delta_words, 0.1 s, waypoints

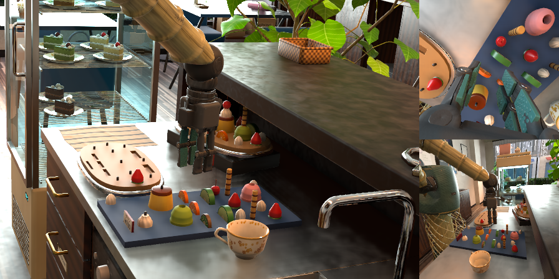R 10 550 1491, -1 100 0, 66 1 -75, 40. Base. Camera 657, 2 31 95, 100 -8 0

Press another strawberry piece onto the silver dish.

R right 78 down 18 near 22 tipright 1 B500500500
